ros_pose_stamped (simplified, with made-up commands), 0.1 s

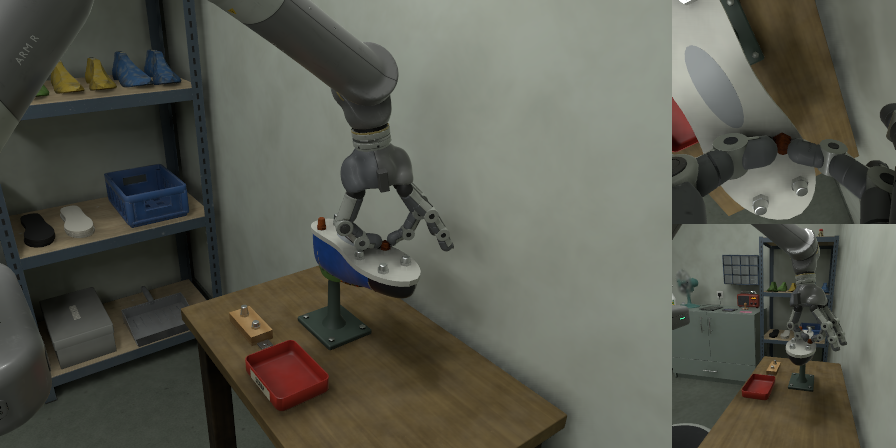R 692 -20 226, 14 -7 -99, 87 -47 16, 8, tips 0 -18 158, 30 94 177, 0 13 161, -30 95 176. Camera 128 -648 644, 54 73 -41, 81 -59 0
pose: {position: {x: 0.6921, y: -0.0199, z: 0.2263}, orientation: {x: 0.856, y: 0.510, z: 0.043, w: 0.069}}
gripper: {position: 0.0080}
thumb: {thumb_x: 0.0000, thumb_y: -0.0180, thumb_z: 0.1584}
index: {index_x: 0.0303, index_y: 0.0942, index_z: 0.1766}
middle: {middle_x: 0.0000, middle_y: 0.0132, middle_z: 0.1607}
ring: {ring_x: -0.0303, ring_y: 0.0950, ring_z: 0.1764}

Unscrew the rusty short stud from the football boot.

pose: {position: {x: 0.6909, y: -0.0207, z: 0.2247}, orientation: {x: 0.886, y: 0.457, z: 0.039, w: 0.071}}
gripper: {position: 0.0125}
thumb: {thumb_x: 0.0000, thumb_y: -0.0211, thumb_z: 0.1583}
index: {index_x: 0.0303, index_y: 0.0941, index_z: 0.1767}
middle: {middle_x: 0.0000, middle_y: 0.0158, middle_z: 0.1608}
ring: {ring_x: -0.0303, ring_y: 0.0946, ring_z: 0.1766}
